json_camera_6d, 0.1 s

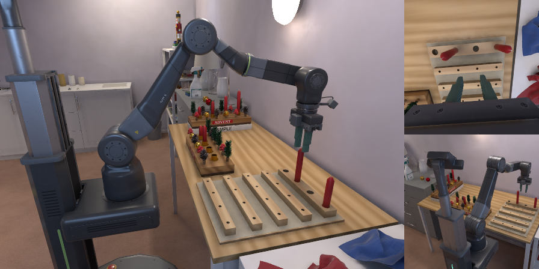R 338 39 852, 1 94 35, 23 34 -91, 35. Base. Camera 550, -1 -94 -35
{"arm": {"position": [0.338, 0.039, 0.852], "rotation": [0.974, -0.085, 0.212, 0.228, 0.338, -0.913], "gripper": 0.035}, "base": [0.000, 0.000, 0.000]}

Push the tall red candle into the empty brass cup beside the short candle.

{"arm": {"position": [0.372, 0.056, 0.812], "rotation": [0.974, -0.088, 0.210, 0.228, 0.335, -0.914], "gripper": 0.035}, "base": [0.000, 0.000, 0.000]}
